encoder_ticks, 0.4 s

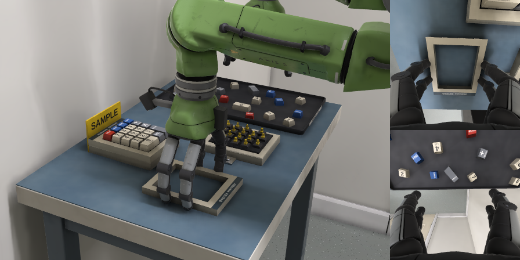R joints 9 -8 44 69 131 132 122, 484 -262 58, 0 0 -100, 100 0 0, 126, tips 18 -74 147, 18 74 147, -18 74 147, -18 -74 147. L joints 1 -30 63 62 142 115 -130, 425 205 15, 0 0 -100, -1 -100 0, 93, tips 18 56 147, 18 -54 147, -18 -54 147, -18 56 146. Torso joints 812. Base. Camera 126 841 452, 38 -81 -44, -90 -44 2
2153,1953,2550,2836,3544,3555,3435,126,18,-74,147,18,74,147,-18,74,147,-18,-74,147,2062,1704,2762,2749,3659,3360,568,93,18,56,147,18,-54,147,-18,-54,147,-18,56,146,812,0,0,2048

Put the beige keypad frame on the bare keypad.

2152,1953,2550,2837,3544,3555,3436,108,18,-61,147,18,62,147,-18,63,147,-18,-63,147,2059,1691,2785,2761,3641,3393,577,79,18,31,146,18,-16,142,-18,-16,143,-18,16,142,812,0,0,2048
